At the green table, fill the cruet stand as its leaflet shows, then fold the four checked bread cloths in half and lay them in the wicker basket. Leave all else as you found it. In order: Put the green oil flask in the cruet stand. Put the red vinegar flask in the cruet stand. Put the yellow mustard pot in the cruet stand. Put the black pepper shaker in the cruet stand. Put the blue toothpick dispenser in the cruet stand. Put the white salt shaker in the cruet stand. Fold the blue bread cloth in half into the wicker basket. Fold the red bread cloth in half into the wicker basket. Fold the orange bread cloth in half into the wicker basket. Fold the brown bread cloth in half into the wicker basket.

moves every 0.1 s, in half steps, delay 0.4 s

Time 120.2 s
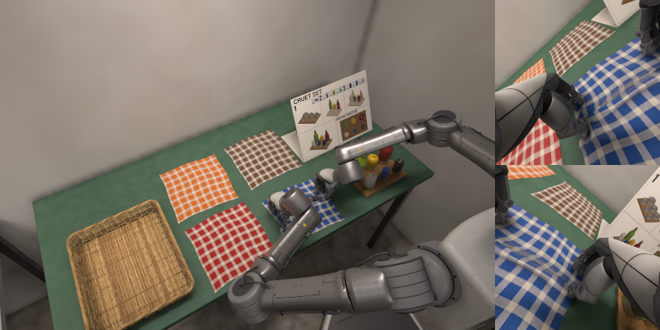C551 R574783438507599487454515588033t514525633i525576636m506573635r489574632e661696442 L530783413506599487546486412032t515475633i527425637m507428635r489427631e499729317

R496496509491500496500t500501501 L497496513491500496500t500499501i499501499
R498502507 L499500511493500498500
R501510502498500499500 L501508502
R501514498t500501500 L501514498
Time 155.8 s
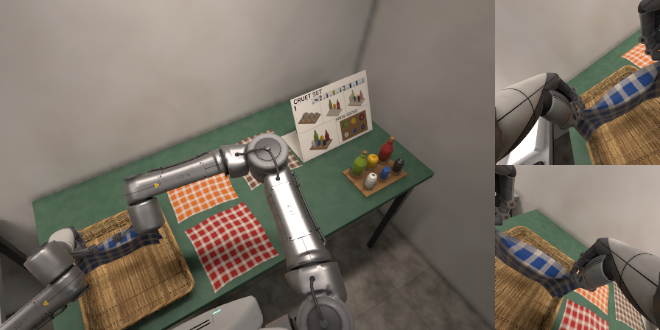C551 R416726372497600505450494586000t518548633i525561635m507559635r488555632e511657377 L374726348497600505550506413000t518454632i525439635m507439634r489443631e338709257

Rt501512495 Lt500490496
Rt501512495 Lt500490496
Rt501512495 Lt500490496
Rt501512495 Lt500490496
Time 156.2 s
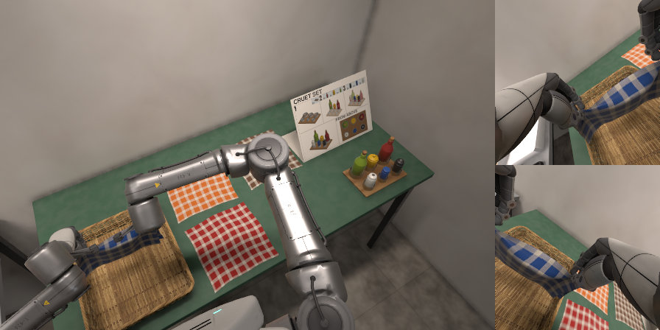C551 R416726372497600505450494586000t518548633i525561635m507559635r488555632e511657377 L374726348497600505550506413000t518454632i525439635m507439634r489443631e338709257

Rt501512495 Lt500490496
Rt501512495 Lt500490496
R501500502t501512495 L501500502t500490496
R496506509t501512495 L496506509t500490496
R491512519t501512495 L488512518t500490496
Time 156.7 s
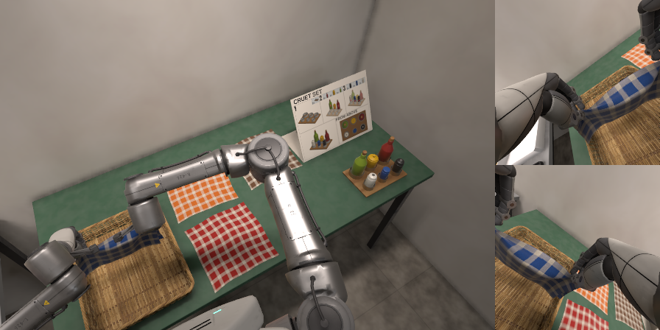C551 R416726372497600505450494586000t518548633i525561635m507559635r488555632e511657377 L374726348497600505550506413000t518454632i525439635m507439634r489443631e338709257

R485518527t501512495 L485516527t500490496
R478520533t501512495 L480520533t500490496
R475524538t501512495 L475524538t500490496
R476526540t501512495 L474528541t500490496
R476528540t501512495 L474528541t500490496
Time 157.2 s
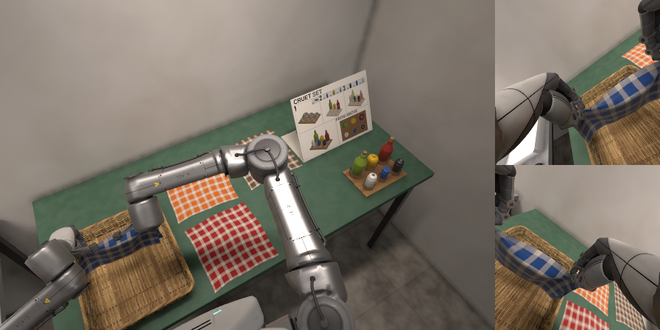C551 R415728375498600505450495586000t518548633i525561635m507559635r488555632e510659377 L372728351497600505550505413000t518454632i525439635m507439634r489443631e338710258

R476528540t501512495 L474526541t500490496
R474528541t501512495 L474526541t500490496
R475526543t501512495 L474526541t500490496
R474526541t501512495 L474526541t500490496
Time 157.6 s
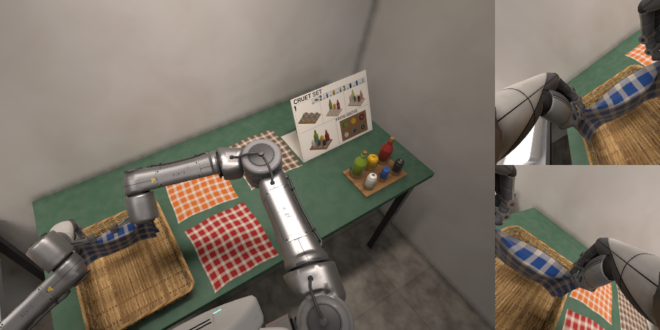C551 R409733384498600505450495586000t518548633i525561635m507559635r488555632e506664377 L366734359498600504550505413000t518454632i525439635m507439634r489443631e340713260

R476526540t501512495 L475526543t500490496
R476528540t501512495 L474528541t500490496
R476526540t501512495 L476526540t500490496
R477524538t501512495 L477524538t500490496
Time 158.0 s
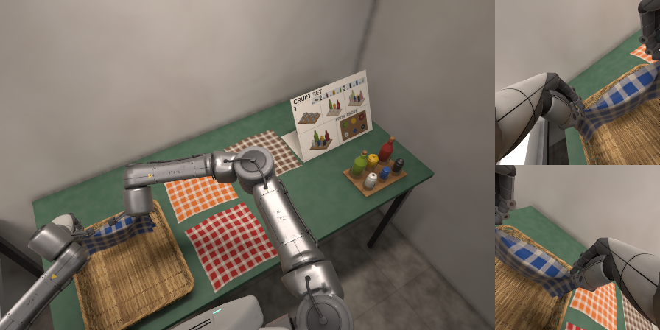C551 R403740393498600505450495586000t518548633i525561635m507559635r488555632e501670375 L360740368498600504550505413000t518454632i525439635m507439634r489443631e342715264

R480520531t501512495 L480520533t500490496
R484516525t501512495 L482516526t500490496
R487512520t501512495 L487512520t500490496
R492508515t501512495 L492508515t500490496e504498515
